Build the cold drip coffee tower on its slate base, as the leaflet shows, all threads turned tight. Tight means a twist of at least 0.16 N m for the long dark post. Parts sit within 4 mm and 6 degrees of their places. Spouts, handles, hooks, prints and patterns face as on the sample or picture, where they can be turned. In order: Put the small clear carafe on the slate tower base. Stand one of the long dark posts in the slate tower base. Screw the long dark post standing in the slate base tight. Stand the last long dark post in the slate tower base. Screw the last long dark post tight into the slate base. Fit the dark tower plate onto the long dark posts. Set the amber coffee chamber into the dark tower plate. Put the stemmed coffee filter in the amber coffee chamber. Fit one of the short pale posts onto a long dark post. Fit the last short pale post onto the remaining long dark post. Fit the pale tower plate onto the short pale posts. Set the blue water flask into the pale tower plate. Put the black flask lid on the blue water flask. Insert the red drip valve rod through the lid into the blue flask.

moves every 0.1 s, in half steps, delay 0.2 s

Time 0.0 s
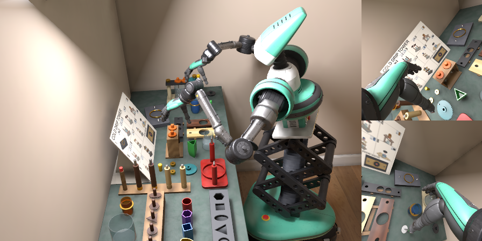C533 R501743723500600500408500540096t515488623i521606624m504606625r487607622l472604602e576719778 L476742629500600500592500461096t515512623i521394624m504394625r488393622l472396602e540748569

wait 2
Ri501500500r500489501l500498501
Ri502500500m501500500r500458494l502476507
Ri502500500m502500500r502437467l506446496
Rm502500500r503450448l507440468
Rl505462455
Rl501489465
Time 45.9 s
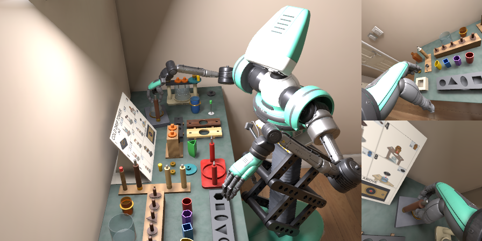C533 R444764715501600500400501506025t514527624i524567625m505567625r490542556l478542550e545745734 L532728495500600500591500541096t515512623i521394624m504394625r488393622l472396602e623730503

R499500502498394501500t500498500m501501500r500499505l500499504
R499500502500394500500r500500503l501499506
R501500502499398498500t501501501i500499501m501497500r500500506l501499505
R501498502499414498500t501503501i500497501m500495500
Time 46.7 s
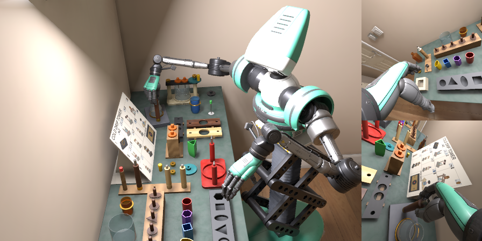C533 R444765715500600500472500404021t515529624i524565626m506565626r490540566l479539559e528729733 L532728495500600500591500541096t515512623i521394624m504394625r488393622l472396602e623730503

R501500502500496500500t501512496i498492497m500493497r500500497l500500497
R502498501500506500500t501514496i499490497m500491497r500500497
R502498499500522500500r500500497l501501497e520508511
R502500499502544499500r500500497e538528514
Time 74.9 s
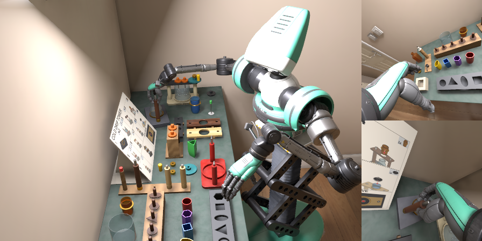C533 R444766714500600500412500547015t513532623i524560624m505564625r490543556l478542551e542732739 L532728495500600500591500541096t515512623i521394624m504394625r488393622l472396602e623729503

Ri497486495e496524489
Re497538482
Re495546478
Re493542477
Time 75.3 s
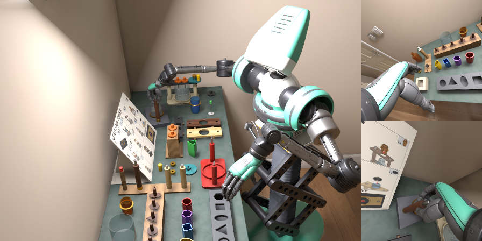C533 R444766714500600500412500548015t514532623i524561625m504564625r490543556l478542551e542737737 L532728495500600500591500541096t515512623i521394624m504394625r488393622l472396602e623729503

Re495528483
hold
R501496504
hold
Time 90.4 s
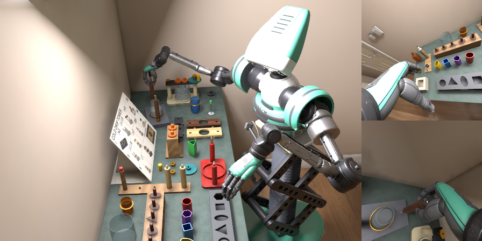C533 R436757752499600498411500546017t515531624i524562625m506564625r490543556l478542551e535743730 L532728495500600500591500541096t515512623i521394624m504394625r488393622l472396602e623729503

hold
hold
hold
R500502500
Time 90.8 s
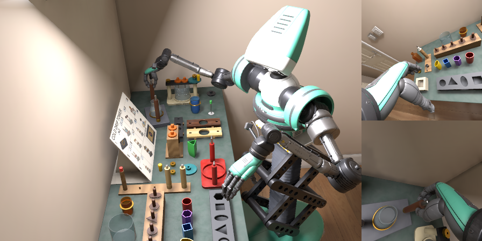C533 R436760751498600497411500546017t515531624i524562625m506564625r490543556l478542551e536745729 L532728495500600500591500541096t515512623i521394624m504394625r488393622l472396602e623729503

R500506500
R502510499
R502510499
R500510500
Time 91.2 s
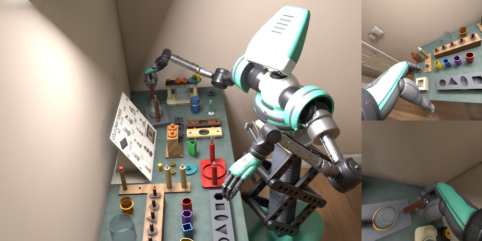C533 R436761751498600497411500546017t515531624i524562625m506564625r490543556l478542551e536746729 L532728495500600500591500541096t515512623i521394624m504394625r488393622l472396602e623729503

R500498500
hold
hold
hold
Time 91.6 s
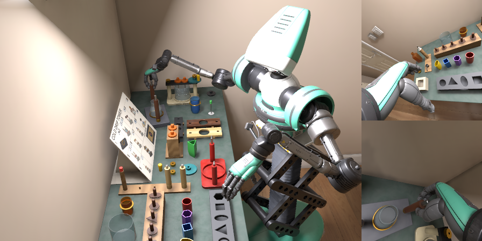C533 R436761751498600497411500546017t515531624i524562625m506564625r490543556l478542551e536746729 L532728495500600500591500541096t515512623i521394624m504394625r488393622l472396602e623729503

hold
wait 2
R500494500
R500488500501500498500
hold
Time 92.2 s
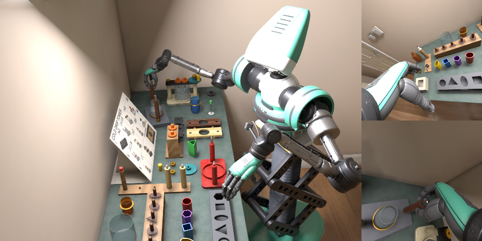C533 R436761751498600497411500546017t515531624i524562625m506564625r490543556l478542551e536746729 L532728495500600500591500541096t515512623i521394624m504394625r488393622l472396602e623729503

R501494502501500496500
hold
hold
hold
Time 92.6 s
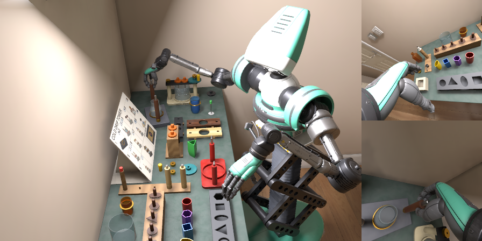C533 R436760751500600497411502546017t515531624i524562625m506564625r490543556l478542551e535744730 L532728495500600500591500541096t515512623i521394624m504394625r488393622l472396602e623729503

hold
hold
hold
R499500498
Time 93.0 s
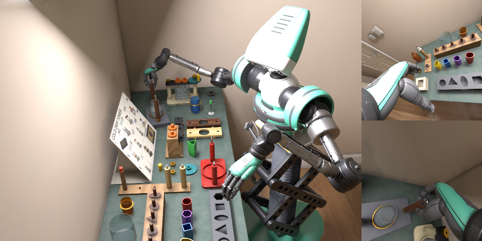C533 R436760751501600497411502546017t515531624i524562625m506564625r490543556l478542551e535744730 L532728495500600500591500541096t515512623i521394624m504394625r488393622l472396602e623729503

hold
hold
hold
R500500500
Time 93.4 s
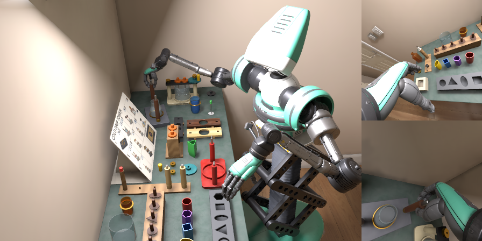C533 R436760751501600497411502546017t515531624i524562625m506564625r490543556l478542551e535744730 L532728495500600500591500541096t515512623i521394624m504394625r488393622l472396602e623729503

R500506500
R500510500
R502510499
R502510499
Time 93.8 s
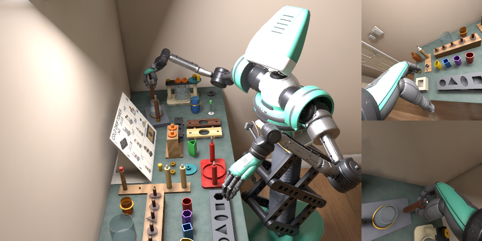C533 R436761751500600497411502546017t515531624i524562625m506564625r490543556l478542551e535745730 L532728495500600500591500541096t515512623i521394624m504394625r488393622l472396602e623729503

R500510500
R500510500
R500510500t503516495i498491497m501493498
R500510500
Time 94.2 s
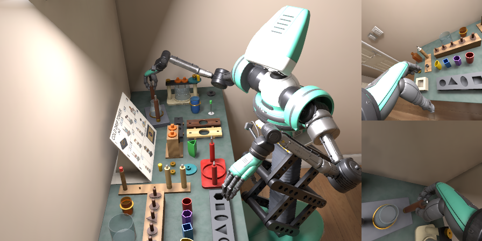C533 R436764751501600497411502546017t515531624i524562625m506564625r490543556l478542551e536746729 L532728495500600500591500541096t515512623i521394624m504394625r488393622l472396602e623729503

R500510500
R500514500499500498500
R500500500499500498500
hold
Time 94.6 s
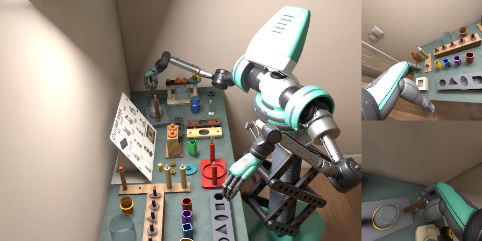C533 R436765751500600497411501546017t515531624i524562625m507563625r490543556l478542551e536746729 L532728495500600500591500541096t515512623i521394624m504394625r488393622l472396602e623729503

hold
hold
hold
hold
Rt501509498i499496499m500496499
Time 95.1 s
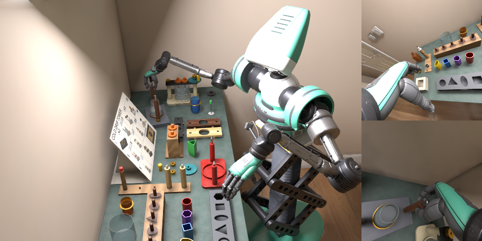C533 R436765751501600497411502546018t515530625i524563625m507564625r490543556l478542551e536746729 L532728495500600500591500541096t515512623i521394624m504394625r488393622l472396602e623729503

Rt500501500i500500501m500499500
Rt500499500i500501500m500501500
Rt500499500i500501500m500502500
Rt500498500i500502500m500502500
Rt500498500i500503500m500503500
Rt500495500i500505500m500504500r500498503l500498503
R500498500t500497500m500503500r500497504
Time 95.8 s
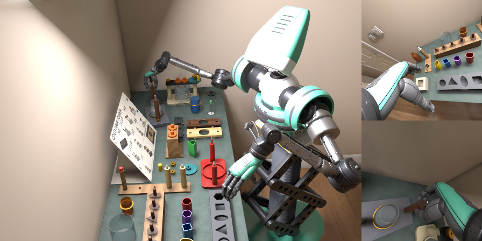C533 R436765751501600497411502546023t515527625i524565625m507567625r490543556l478542551e536746729 L532728495500600500591500541096t515512623i521394624m504394625r488393622l472396602e623729503

Rr500498506l501498506
Rl500500504
Rl500500502
R502498499504500501500r500500502l500500502
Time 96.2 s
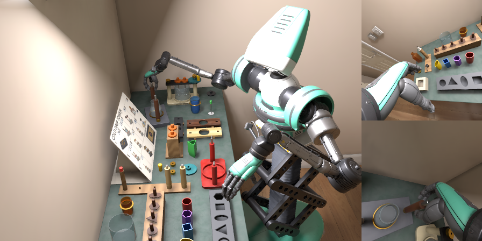C533 R436765751501600497411502546030t515524625i524569625m507569625r490540562l478540556e536746729 L532728495500600500591500541096t515512623i521394624m504394625r488393622l472396602e623729503

R502498499505478503500r500500502
R502500499502442501500r500500502
R502502501500416500500r500500502l501500501
R501500502500408500500
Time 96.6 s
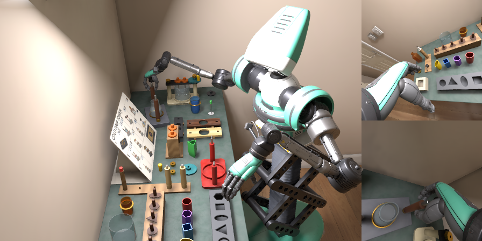C533 R437765751500600500404500527030t515524625i524569625m507569625r490540564l478540558e537746730 L532728495500600500591500541096t515512623i521394624m504394625r488393622l472396602e623729503

R498498501500406500500l500500501
R498498499499406498500
R501498502498428501500l500499501
R501496504499464502500
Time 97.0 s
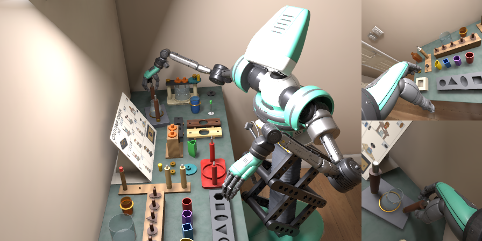C533 R436765751501600500409501460030t515524625i524569625m507569625r490540566l478540559e530736731 L532728495500600500591500541096t515512623i521394624m504394625r488393622l472396602e623729503

hold
hold
hold
R501500502500502500500t500506500i500495500m500494500
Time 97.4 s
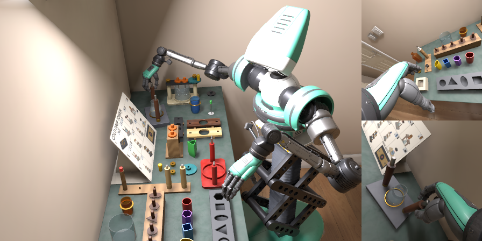C533 R436765751500600500416500446030t515524625i524569625m507569625r490540566l479539560e527733731 L532728495500600500591500541096t515512623i521394624m504394625r488393622l472396602e623729503

hold
R502500501500502500500t500506500i500495500m500494500
R502498501500504500500t500503499i500499499m500499499
R500500500500508500500t501508498i499496499m499496498r500500499l500501499
R500500500500516500500t501514496i499493498m499493497r500500497l501500497
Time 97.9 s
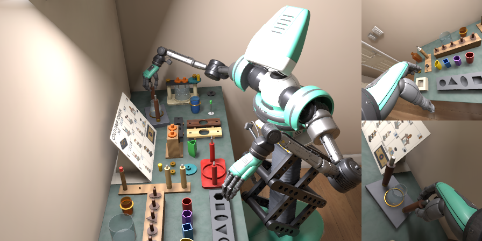C533 R436765751500600500415500447021t515529625i524565626m507565626r490540566l479539560e528733731 L532728495500600500591500541096t515512623i521394624m504394625r488393622l472396602e623729503

R500500500502548499500t502516495i499492498m499492497l501501497
R500500500502580499500t502517495i499492498m500491497r500500497
R502498499501596502500r500500497l501500498
R501498498501600502500i498492498l500500498
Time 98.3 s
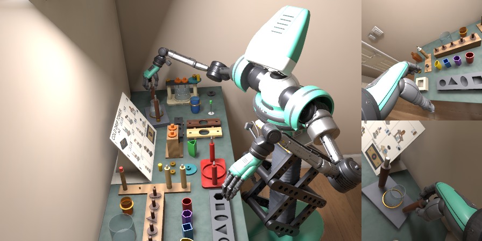C533 R436765751501600500407501462018t515531624i524563625m506563625r490540563l479539557e531737732 L532728495500600500591500541096t515512623i521394624m504394625r488393622l472396602e623729503

R499500498500602500500r500500497l500500498
R499498498500602500500
R499498498500602500500r500501497l500501498
R499500498500600500500
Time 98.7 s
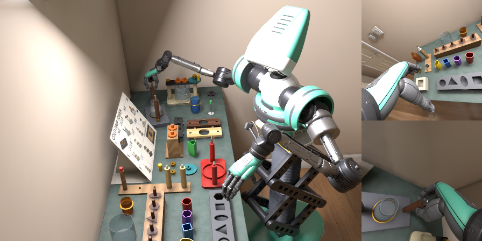C533 R437765751501600500406501534017t514531624i524563625m506564625r490540560l479540555e538745731 L532728495500600500591500541096t515512623i521394624m504394625r488393622l472396602e623729503

R500498500500600500500e442482474
R500498500502602499500t503516495r499501498l500501498
R500498500502602499500
R500498500500596500500t502512496i499493498m500493497r500501499
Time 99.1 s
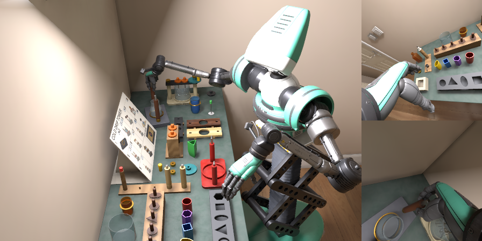C533 R436765751500600499462501592017t514531624i524563625m506564625r490541558l479541553e526742725 L532728495500600500591500541096t515512623i521394624m504394625r488393622l472396602e623729503

R500496500500564500500t500504499i500498499m500498499r500500501l500500501
Rt499500500i500501500m500501500
R502498501500468500500t500499500i500502500m500501500r500499501
R502500501500420500500t500499500i500502500m500502500l501499501
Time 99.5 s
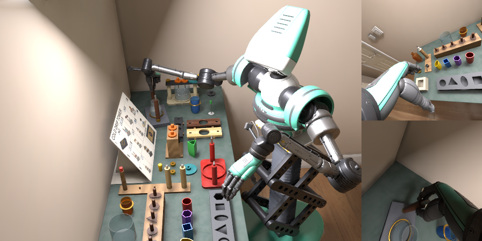C533 R436765751500600500518500598019t514530624i524564625m507564625r490542557l478541552e514738717 L532728495500600500591500541096t515512623i521394624m504394625r488393622l472396602e623729503

R502500501500398500500t500498500i500502500m500502500
R500498500498394501500t500496500i500504500m500504500r500500501
R500498500498392499500i499503500r500500503l500500502
R500498500500392500500t501497500l500499502
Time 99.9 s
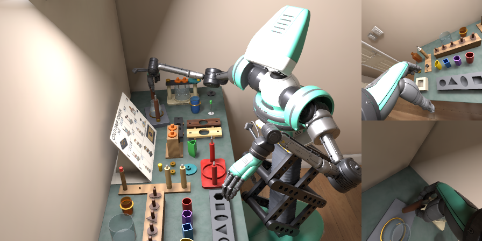C533 R437765751500600500472500596023t514528625i524566625m506566625r490541558l479541553e526741725 L532728495500600500591500541096t515512623i521394624m504394625r488393622l472396602e623729503

R500498500498394501500t501499500l501498503
R501498502498394501500r500500502l501498503
R501498504499394502500r500500502
R501500502499396502500t500504500i500497500m500497500r500500505l500500503
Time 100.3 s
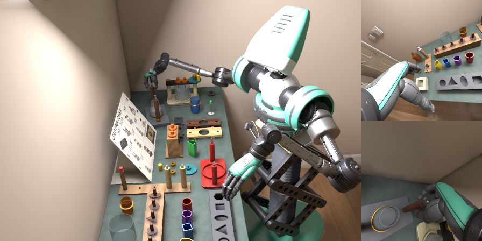C533 R437765751501600500408501539029t515525625i523569625m506569625r490541561l479539556e538744731 L532728495500600500591500541096t515512623i521394624m504394625r488393622l472396602e623729503

R498498501498396501500t500506500i500495500m500495500
R498498501498402501500t500506500i500495500m500495500l500501502
R499496504499438502500t500504500i500495500m500495500
Rt500505498i500499499m500498499
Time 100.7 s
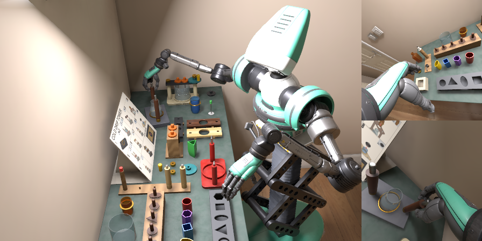C533 R436765751501600500407501463022t515529625i523565625m506566626r490540566l479539559e531734732 L532728495500600500591500541096t515512623i521394624m504394625r488393622l472396602e623729503

R502498501500502500500t501512496i499496498m500496497r500500497l500500498
R502498499500514500500t501517494i499493497m499493496l501500497
R499500498500544500500i499492498r500500497
R499498498500580500500i499492498r500500497l501501497
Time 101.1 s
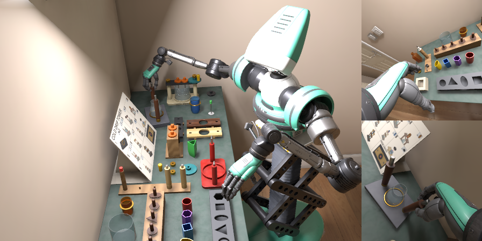C533 R437765751500600500414500449019t515531624i523564625m507565625r490541564l479539559e530733732 L532728495500600500591500541096t515512623i521394624m504394625r488393622l472396602e623729503

R502498499500598500500
R500498500501600502500r500500497l500500498
R499498498502600501500r500500497l500500498e510524493
R499498498502602499500
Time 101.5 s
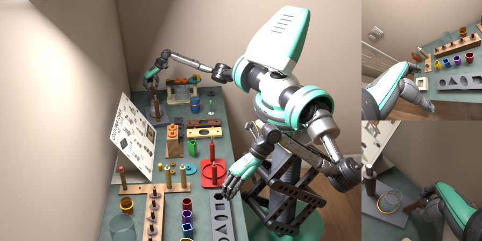C533 R437765751501600500400501495017t515531624i524564625m506564624r490541561l479540555e537741733 L532728495500600500591500541096t515512623i521394624m504394625r488393622l472396602e623729503

R499498498500602500500r500501497l500501498
R499498498500602500500
R500498500501602502500
R501498502500600500500r499501499l500501499
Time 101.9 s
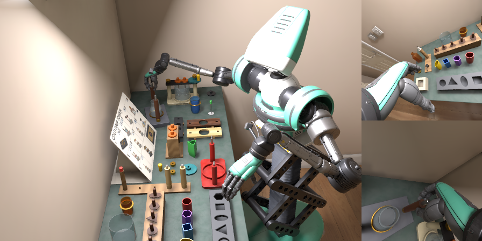C533 R437765751500600500430501571017t514531624i524564625m506564624r491541558l479540553e534742731 L532728495500600500591500541096t515512623i521394624m504394625r488393622l472396602e623729503

R501498502500600500500
R501498502502598499500t502512497i499493498m500495498
R500496500502568499500t501505499i499498500m500498500
R500496500500530500500t499500500i500501500m500501500r501499500l500499501
